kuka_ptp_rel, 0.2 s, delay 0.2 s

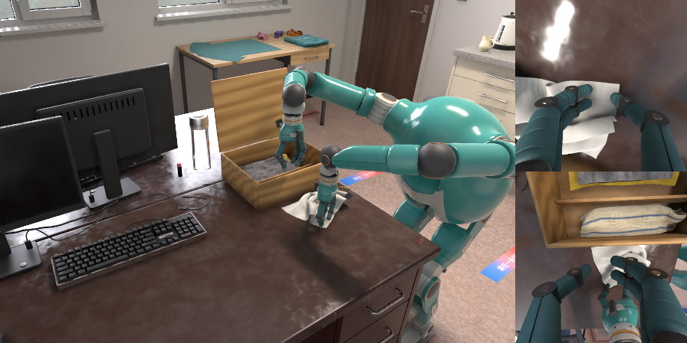R joints 131 75 -81 96 108 -96 -130, 537 -227 172, 0 0 -100, -100 -1 0, 27, tips 0 -23 145, 12 21 147, -12 21 147. L joints 135 28 -99 82 -72 71 107, 499 -79 18, 1 0 -100, 88 47 0, 25, tips 0 22 146, 12 -20 147, -12 -21 147. Torso joints 322. Base. Camera 1260 663 810, -48 -72 -51, -83 55 1

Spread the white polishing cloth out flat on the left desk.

R: GRIP(26.9)
L: GRIP(17.2)
L: SET_thumb({thumb_x 0.0, thumb_y -5.4, thumb_z -0.1})
L: SET_index({index_x 0.0, index_y 5.1, index_z -0.7})
L: SET_middle({middle_x 0.0, middle_y 4.3, middle_z -0.4})
